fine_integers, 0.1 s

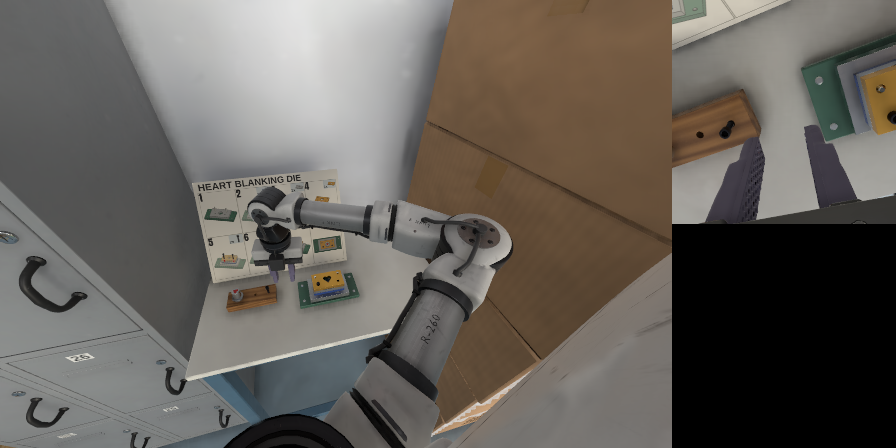R 642 -93 90, 1 1 -100, -38 -93 -1, 32. Base. Camera 246 -40 570, 69 -36 -63, -47 -89 0
64223,-9334,8992,-30755,6045,-102,3163,0,0,0

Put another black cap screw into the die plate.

65413,-6879,8726,-31349,680,-222,3163,-6,3,0
